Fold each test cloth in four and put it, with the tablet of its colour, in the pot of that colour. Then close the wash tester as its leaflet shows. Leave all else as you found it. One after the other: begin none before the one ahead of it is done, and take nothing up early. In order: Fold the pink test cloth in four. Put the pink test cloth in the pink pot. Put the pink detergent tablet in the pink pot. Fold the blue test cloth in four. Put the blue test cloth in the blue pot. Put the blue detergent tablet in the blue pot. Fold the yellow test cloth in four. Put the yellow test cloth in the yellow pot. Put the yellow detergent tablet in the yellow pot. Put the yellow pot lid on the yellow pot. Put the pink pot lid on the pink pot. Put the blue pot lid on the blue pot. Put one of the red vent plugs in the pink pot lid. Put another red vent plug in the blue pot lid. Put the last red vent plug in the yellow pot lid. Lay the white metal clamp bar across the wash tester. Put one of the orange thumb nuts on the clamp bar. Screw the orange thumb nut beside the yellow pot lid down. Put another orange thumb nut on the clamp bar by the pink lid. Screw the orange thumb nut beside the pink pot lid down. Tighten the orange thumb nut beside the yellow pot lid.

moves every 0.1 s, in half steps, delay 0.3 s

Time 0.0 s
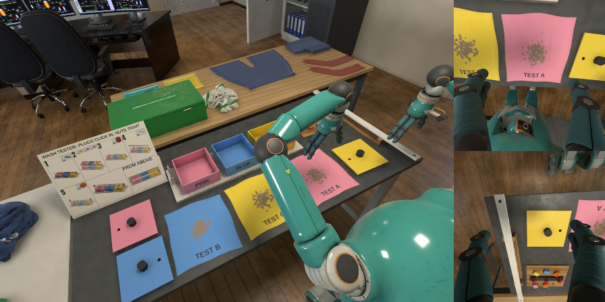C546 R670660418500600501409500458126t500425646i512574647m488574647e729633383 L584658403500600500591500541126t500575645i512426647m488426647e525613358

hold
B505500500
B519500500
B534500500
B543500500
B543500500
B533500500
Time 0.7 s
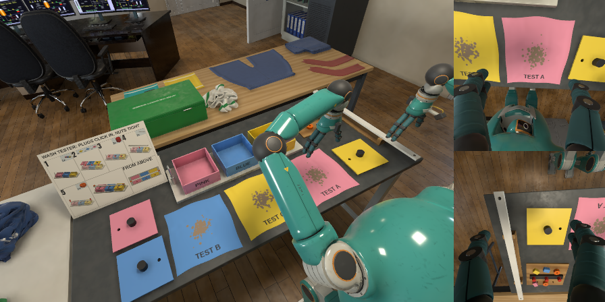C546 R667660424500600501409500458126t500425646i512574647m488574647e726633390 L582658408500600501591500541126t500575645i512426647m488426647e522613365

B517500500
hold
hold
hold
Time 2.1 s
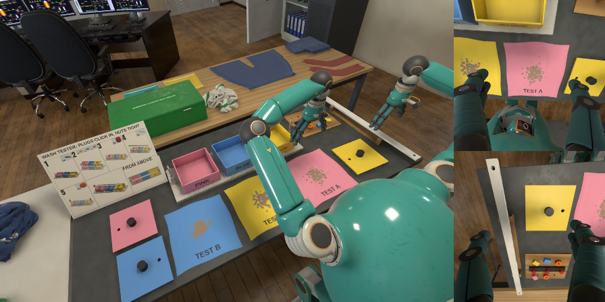C546 R661660438500600501409500458126t500425646i512574647m488574647e720633403 L575658422500600500591500541126t500575645i512426647m488426647e516613378

R502504498500496500500
hold
R500504500500496502500
R500506500500496502500e504508500
R500506498500496500500e502510502
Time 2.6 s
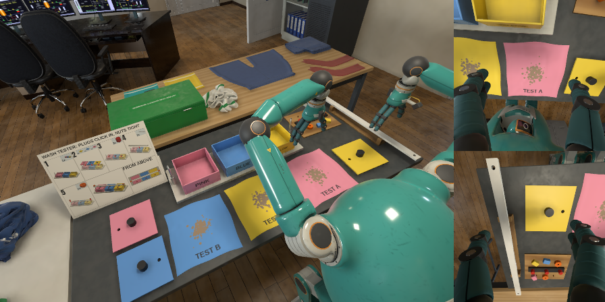C546 R661661438500600501410500456126t500425646i512574647m488574647e720633402 L575658422500600500591500541126t500575645i512426647m488426647e516613378

R500504498502494500500e502506500
R500506498500494500500e504506498
R500506498500494502500e504508500
R498508500500494502500e504510500
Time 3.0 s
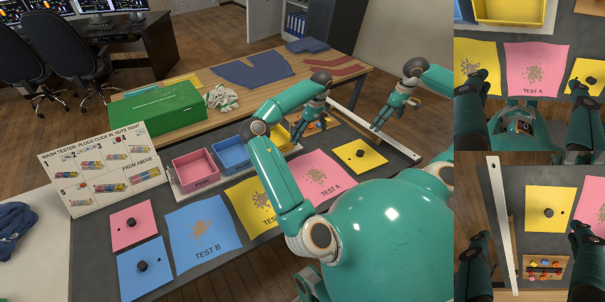C546 R661662437499600501411500453126t500425646i512574647m488574647e721634402 L575658422500600500591500541126t500575645i512426647m488426647e516613378

R498508500500492502500e504508500
R498510498500492502500e504510500
R496510500500492502500e504510500
R496512500500492502500e502510502
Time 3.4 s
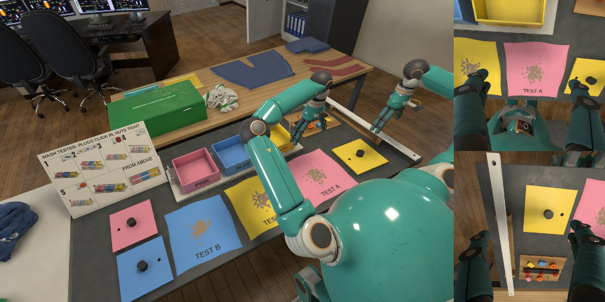C546 R661664437498600501414499449126t500425646i512574647m488574647e721636402 L575658422500600500591500541126t500575645i512426647m488426647e516613378

R496510500500490502500e502512504
R494510498500490504500e502514504
R492512498500488504500e502514504
R492512500500488504500e500512506
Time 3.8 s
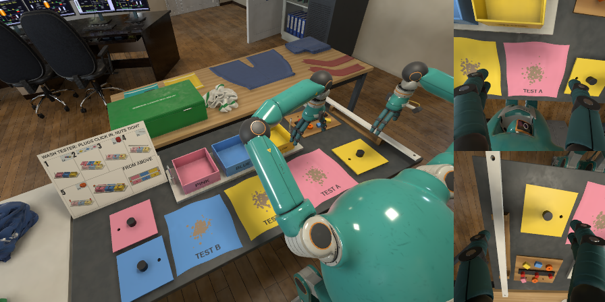C546 R660666437496600501417498444126t500425646i512574647m488574647e722638403 L575658422500600500591500541126t500575645i512426647m488426647e516613378

R490512502500488504500e500514508
R488512499500488504500e498512508
R486514499498486504500e496510510
R486512499498486504500e495514512
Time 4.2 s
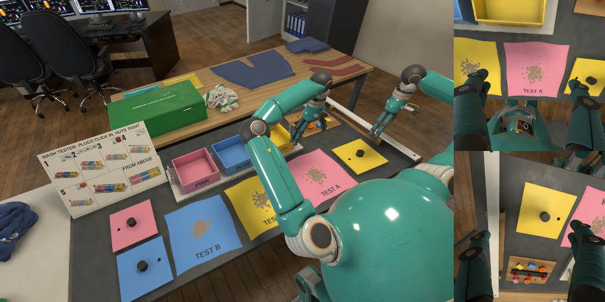C546 R658668437494600500423495437126t500425646i512574647m488574647e722641404 L575658422500600500591500541126t500575645i512426647m488426647e516613378

R484512499500486504500e493514514
R482512499500484502500e493514516
R480510499500482502500e491508516
R478510499500484504500e491510516
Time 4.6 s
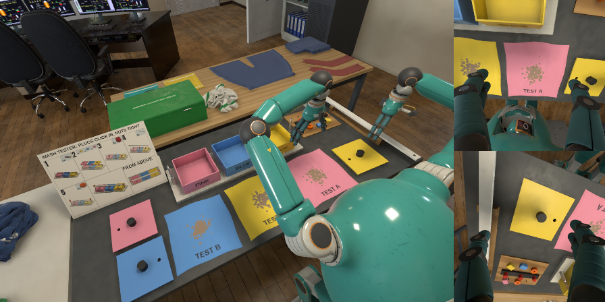C546 R655671437491600498430493429126t500425646i512574647m488574647e721644406 L575658422500600500591500541126t500575645i512426647m488426647e516613378

R478510497500484504500e489512518
R478508497500482504500e491510516
R476506497500482502500e489506518
R474506497500482502500e485502519
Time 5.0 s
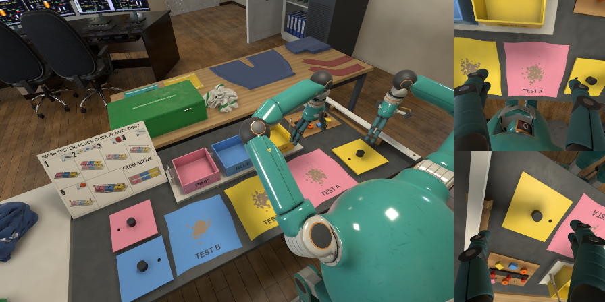C546 R651674436489599497440491421126t500425646i512574647m488574647e719646410 L575658422500600500591500541126t500575645i512426647m488426647e516613378

R474506495500482502500e485504519
R476504495500482502500e487504517
R476502495500480502500
R474502495502480500500e483496519
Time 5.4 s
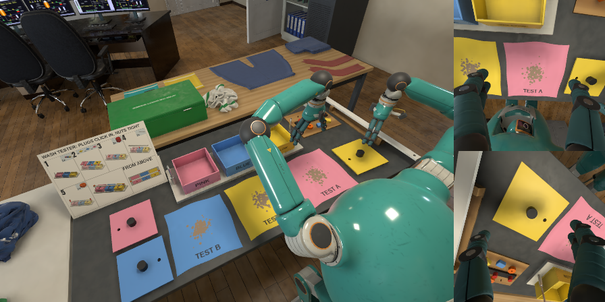C546 R645675435489599496451491413126t500425646i512574647m488574647e716647414 L575658422500600500591500541126t500575645i512426647m488426647e516613378

R474502493502482500500e483494517
R476500493502482500500e485494515
R480500493502482500500e483490513
R480498493502484498500e487486511
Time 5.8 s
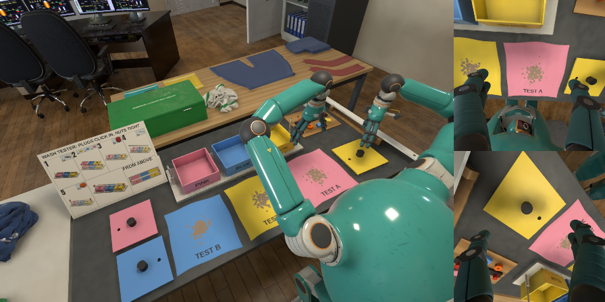C546 R640676434489599495465491407126t500425646i512574647m488574647e712646418 L575658422500600500591500541126t500575645i512426647m488426647e516613378

R480498493502484498500e483488513
R482496493502484498500e483484511
R484498493502484498500e486484509
R484496493502486498500e488482507
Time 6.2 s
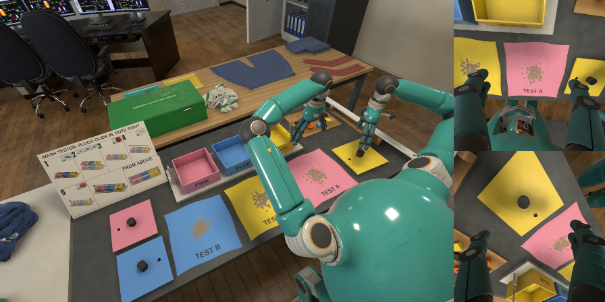C546 R635676433491599495477493403126t500425646i512574647m488574647e709644421 L575658422500600500591500541126t500575645i512426647m488426647e516613378

R486498493502488498500e488482505
R488496493502488498500e490486506
R490496494502488498500e488486505
R492496494502488496500e492484504
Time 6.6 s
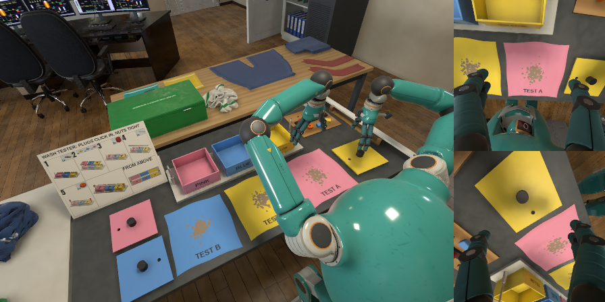C546 R632675431493600496488495401126t500425646i512574647m488574647e706640423 L575658422500600500591500541126t500575645i512426647m488426647e516613378

R492496494502490496500e488486505
R492496494502492498500e490488504
R494498496502492498500e496486500
R496496496502492498500
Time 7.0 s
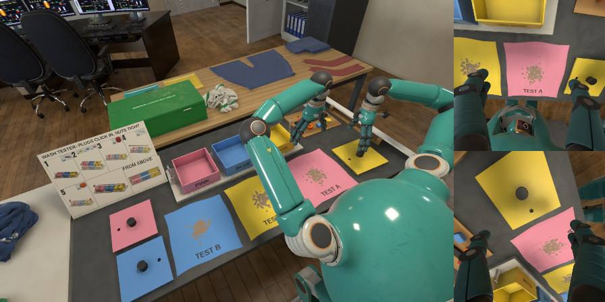C546 R630674430496600497497497400126t500425646i512574647m488574647e703637424 L575658422500600500591500541126t500575645i512426647m488426647e516613378

R496496496502492498500e496488500
R496498496502494498500
R498498498502496498500
R500498498502496498500e500492498
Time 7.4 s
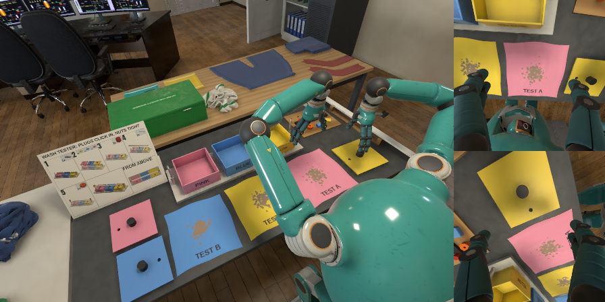C546 R629673429498600498503498400126t500425646i512574647m488574647e702634425 L575658422500600500591500541126t500575645i512426647m488426647e516613378

Re498488496
R498498498500498500500
R498500500500498500500
hold
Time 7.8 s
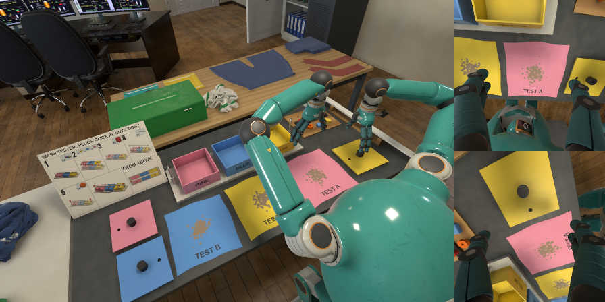C546 R629673428499600500507500400126t500425646i512574647m488574647e701632424 L575658422500600500591500541126t500575645i512426647m488426647e516613378

hold
Rt500501500i500499500m500499500 Lt500499500i500501500m500501500
R498500498 L498502498500496500500
R494502496500498498500t500503500i500497500m500497500 L496504494500492500500t500497500i500503500m500503500
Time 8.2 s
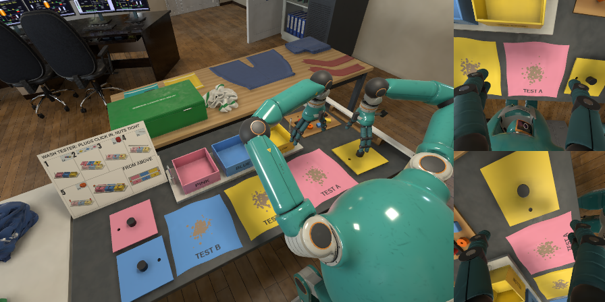C546 R628673428500600500508500400126t500425646i512574647m488574647e701632425 L575658422500600500591500541126t500575645i512426647m488426647e516613378

R488504493500496498500t500509503i500494502m500494502 L494506490500488500500t500491503i500507502m500507502
R484506493500494500500t500503500i500498500m500498500 L493508486500482500500t500497500i500503500m500503500
R482508491500492500500t500503499i500497499m500497499 L491512482500474500500t500497499i500504499m500504499
R480508489500492500500t500503501i500497501m500497501 L489514481500472500500t500497501i500503501m500503501
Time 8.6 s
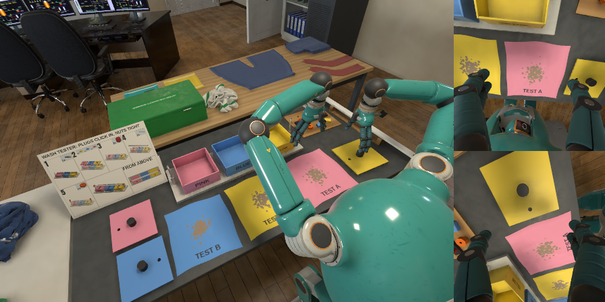C546 R627673427500600500509500400124t500429646i512570647m488570647e700632426 L574659421500600500589500546124t500571646i512430647m488430647e515613377

R479510487500492500500t500519503i500485503m500485503 L489514481500472500500t500481503i500515503m500515503
R478512489500492500500t500502499i500497499m500497499 L489516481500470500500t500497499i500504499m500504499
R480512489500492500500t500498497i500495498m500495498 L491518482500470500500i500500498m500500498
R480512489500492500500t500498497e484496509 L493520482498470500500t500502497i500498498m500498498
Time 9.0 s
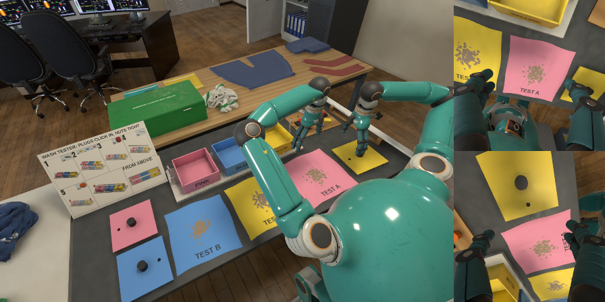C546 R623675425500600500515500401110t500437648i512564649m488564649e696633429 L572662417500600500577500563110t500563648i512436648m488436648e511612375

R482514491500492502500t500503499i500498499m500498499 L493520482498470500500t500500499i500502499m500502499
R482514491500492502500t500506500i500496500m500496500 L493522484500472500500t500493500i500508500m500508500
R482516491500492500500t500504500i500495500m500495500 L493522484500472500500t500495500i500504500m500504500
R484516491500492498500t500507500i500495500m500495500 L495522484500472500500t500492500i500505500m500505500e491492488
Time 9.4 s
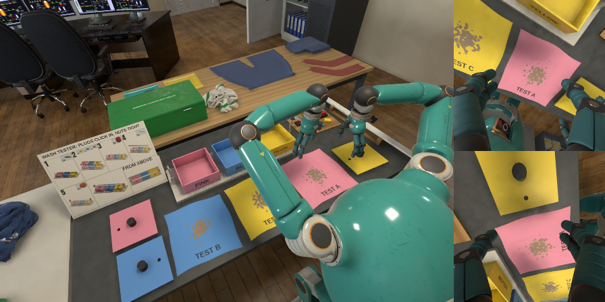C546 R619678423500600500521500402103t500439646i512559647m488559647e692633431 L570666413500600500561500579104t500561646i512440647m488440647e508612373

R484514491500492500500t500508500i500495500m500495500 L497524486500470500500t500492500i500505500m500505500
R486514491500492500500t500509500i500492500m500492500 L499524486500470500500t500492500i500508500m500508500
R486516493500492500500t500507500i500495500m500495500 L499526488500470500500t500493500i500505500m500505500
R486518493500492500500t500506500i500495500m500495500 L501524488500472500500t500494500i500505500m500505500
